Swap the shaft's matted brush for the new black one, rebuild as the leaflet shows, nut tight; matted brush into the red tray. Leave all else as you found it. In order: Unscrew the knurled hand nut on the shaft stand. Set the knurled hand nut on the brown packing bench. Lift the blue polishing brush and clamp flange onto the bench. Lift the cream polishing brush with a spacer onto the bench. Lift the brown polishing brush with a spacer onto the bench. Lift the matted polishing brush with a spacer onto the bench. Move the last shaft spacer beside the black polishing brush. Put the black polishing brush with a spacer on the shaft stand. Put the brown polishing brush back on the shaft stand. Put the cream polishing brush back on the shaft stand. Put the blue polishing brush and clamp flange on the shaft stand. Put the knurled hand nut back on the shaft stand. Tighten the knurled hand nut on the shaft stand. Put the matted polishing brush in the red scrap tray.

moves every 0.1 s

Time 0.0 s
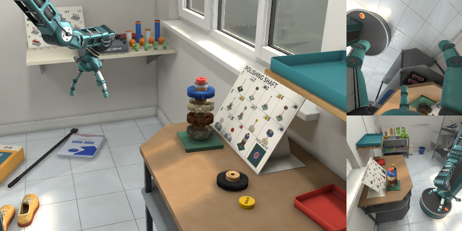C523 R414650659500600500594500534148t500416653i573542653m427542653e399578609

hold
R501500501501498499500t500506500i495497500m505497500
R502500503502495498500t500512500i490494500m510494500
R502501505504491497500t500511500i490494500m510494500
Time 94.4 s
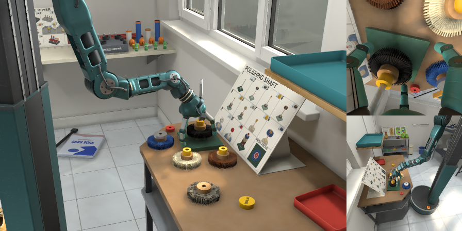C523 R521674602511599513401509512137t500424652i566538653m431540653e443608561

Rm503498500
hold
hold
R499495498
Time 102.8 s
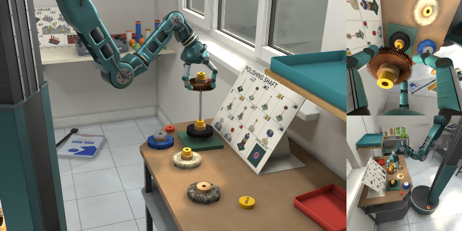C523 R521625603504600506401504512088t500434652i525514649m447531652e455602570

R499520499503500497500m529488497
R499523499506500495500m529488497
R499525499507500495500m529488497
R499528499505500496500m529488497
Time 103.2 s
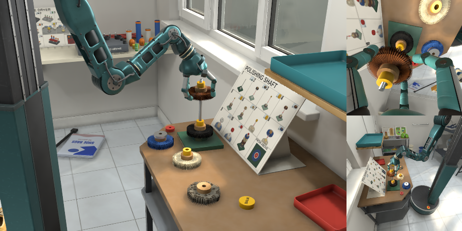C523 R521634603509599512401508512088t500434652i525514649m447531652e449606565

R500532499m529488497
R500536499m529489497
R500538499m529489497
R499537499m529489497
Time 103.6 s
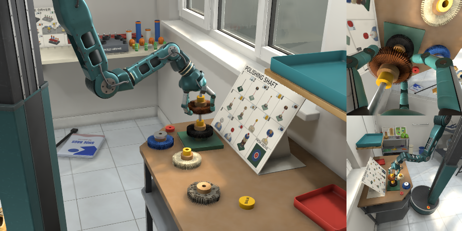C523 R521648603511598514401509512088t500434652i525514649m446531652e444608561

R499530499m529489497
R500522500m529489497
R500515499m529489497
R499510499t499516501m522491499
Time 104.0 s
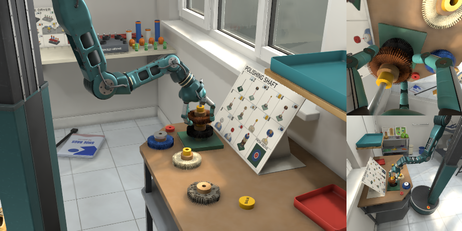C523 R521659603511598514401509512088t500434652i525514649m446531652e443608560

R499505499t500505500m508497500
Rt500499500m499500500
R500500500t500499500i501501500
Rt500498500i502501500m499501500
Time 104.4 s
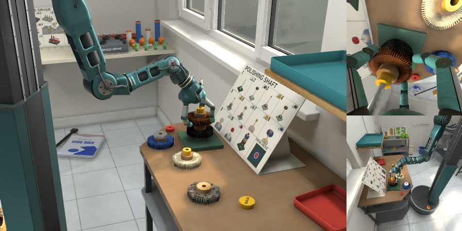C523 R521660603511598514401509512091t500432651i525514649m444532652e442608560

Rt500498500i503502500m499501500
Rt500496500i508504501m496502500
Rt500492500i519511502m490506500
Rt500490500i528516503m487507500
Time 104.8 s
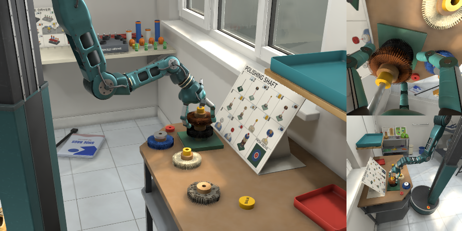C523 R521660603511598514401509512103t500427652i532519650m440535652e442608560

Rt500491501i532519502m487507500
Ri524514501m494504500
Rt500500501m499500501
Rt500503500m503498500
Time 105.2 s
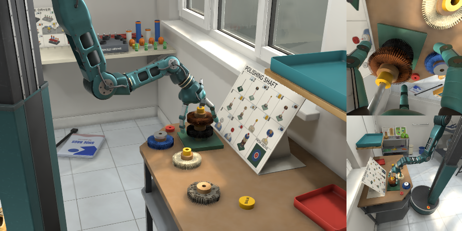C523 R521660603511598514401509512142t500419653i565537653m429541652e443608560

Rt500505500m504498500
Rm504498500
hold
hold
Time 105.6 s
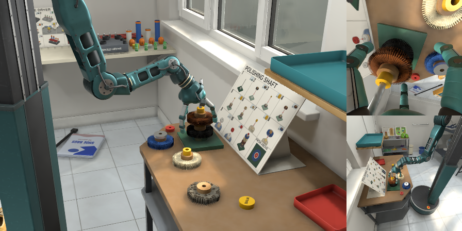C523 R521660603511598514401509512136t500423653i565538653m433539653e443608560

R499495498i498499500m502499500
R497490496t500505501i492496501m508495502
R492483489t500501500i498499500m502499500
R486480481i502501500m499501500
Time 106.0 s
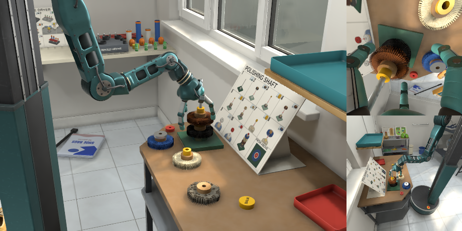C523 R519655600511598514401510513128t500426653i561535653m438536653e441609559

R479482471500501501500i505503499
R475489464500502501500
R478502460499506502500
R483515459497510503500
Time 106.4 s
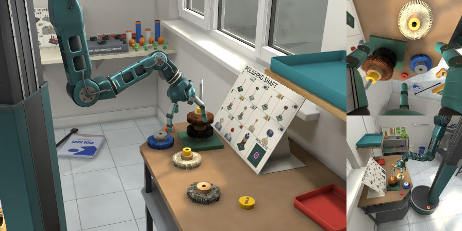C523 R510653585510599513402508518134t500425653i566538652m435538653e431611551

R488524460496514504500
R491529462496515504500
R493529466496514503500
R494525471497512503500
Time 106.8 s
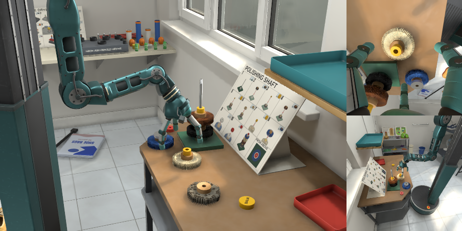C523 R506663571507599507407505535134t500425653i566538652m435538653e425611548

R495517478497509502500
R497510486498506501500
R499505494
hold
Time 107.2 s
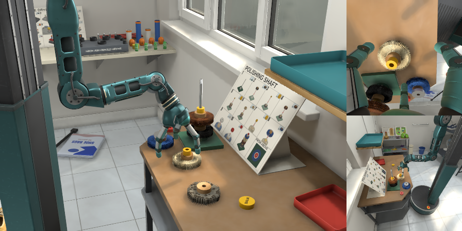C523 R505668565506600504410503544134t500425653i566538652m435538653e423611548

hold
hold
R500504500
R499510500
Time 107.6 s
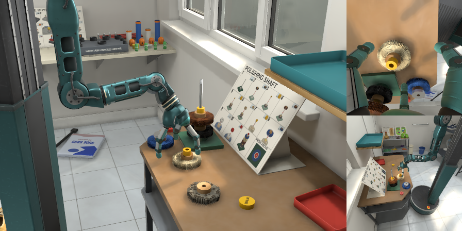C523 R505669565506600504410504544134t500425653i566538652m435538653e423611548

R498519499
R498525499
R500525500
R502521501
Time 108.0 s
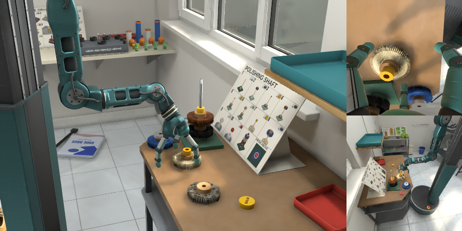C523 R504678564506600504410503544134t500425653i566538652m435538653e424611548

R502515501
R501511501
hold
hold
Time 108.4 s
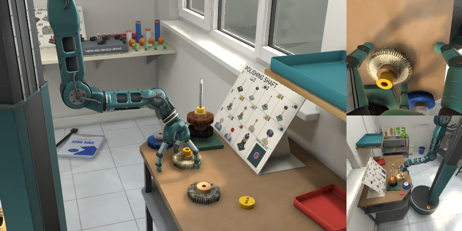C523 R505683565506600504410503544134t500425653i566538652m435538653e425611548

hold
Rt500507500i495497500m504498500
Rt500513500i490494500m509495500
Rt500512500i490494500m509495500
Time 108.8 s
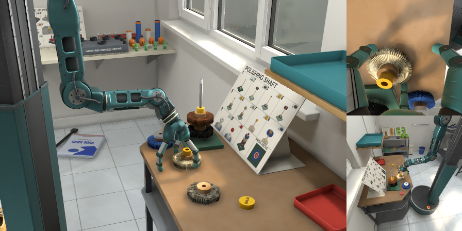C523 R505682565506600504410504544119t500434653i559534652m440535653e425611548

Ri490494500m509495500
Rt500492500i489494500m499501500
Rt500491500i489494500
Ri489494500
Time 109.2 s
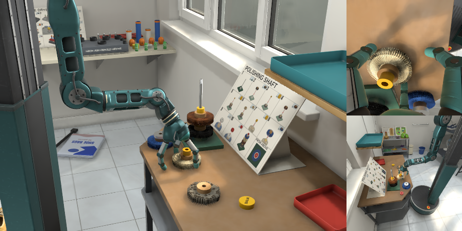C523 R505682565506600504410504544113t500428653i547527652m441534653e425611548

Rt500505500i497498500m504498500
Rt500515500i491495499m514492500
Rt500509500i497498500m503498500
Rt500503500i498499500m501499500
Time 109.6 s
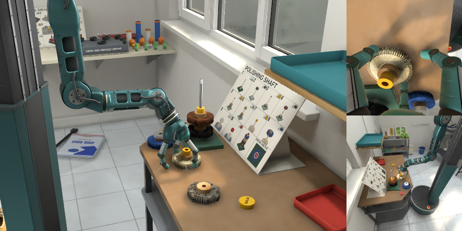C523 R505682565506600504410504544102t500434653i540523652m443533653e425611548

Rt500509500i493496499m510494500
Rt500515500i485491497m520489500
Rt500518500i482490496m524487500
Rt500520500i483490496m527485498
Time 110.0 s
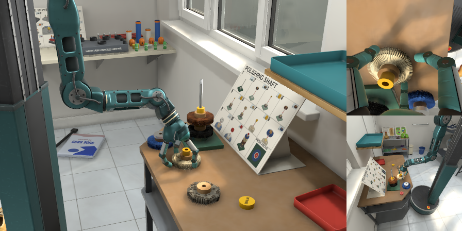C523 R505682565506600504410504544089t500436652i526515649m445532653e425611548

Rt500522499m527485498
Rt500523499i495497499m526486498
Rt500522499m526486498
R500500500
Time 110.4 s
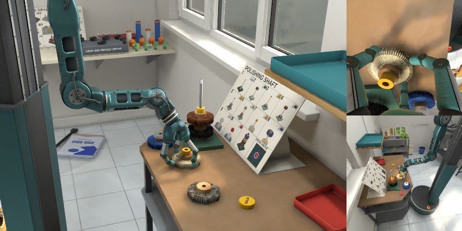C523 R505682565506600504410504544083t500437652i519511648m444532652e425611548

R500498500
R500493500
R500483500m527486498
R500473501m527486498
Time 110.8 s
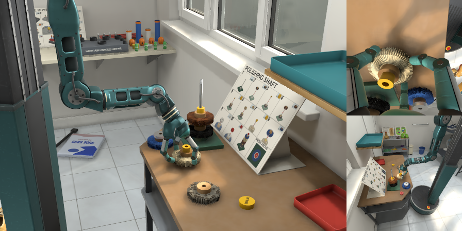C523 R505679565506600504410504544083t500437652i519511648m444532652e424611548

R502461503500499500500m527486498
R503452505500498500500m527486498
R505447508500497500500m527487498
R506445511500496501500m527487498
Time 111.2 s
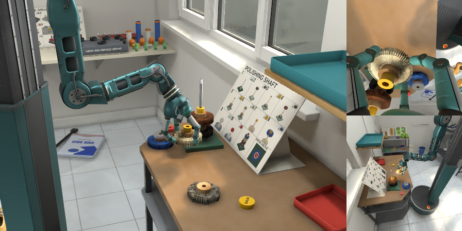C523 R506658567506600504409504541083t500437652i519511648m444532652e425611548

R507445514500495501500m528487498
R507445515500494501500m528487498
R508446516500494500500m528487498
R508446516500494500500m528487498
